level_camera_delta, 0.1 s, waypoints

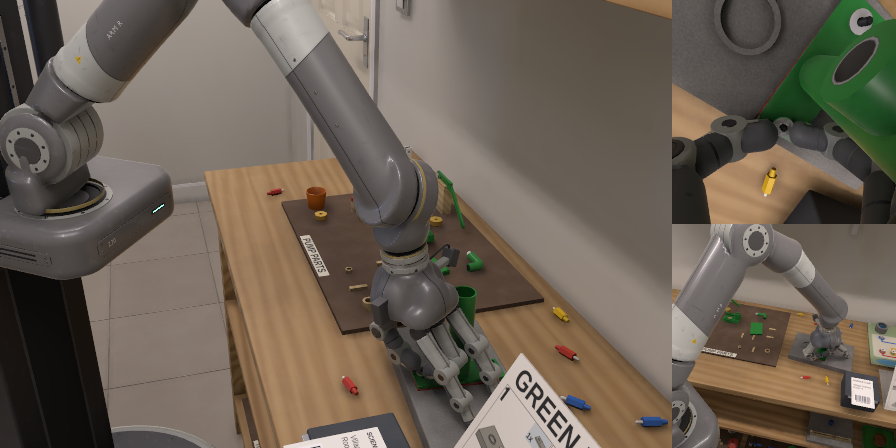R 118 627 774, 17 98 0, 68 -12 -72, 8, tips 0 -17 157, 30 101 173, 0 15 160, -30 101 174. Camera 675, 0 46 89, 100 0 0

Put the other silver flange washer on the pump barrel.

R500500501500500500492t500501499i500500500m500498499r500500500
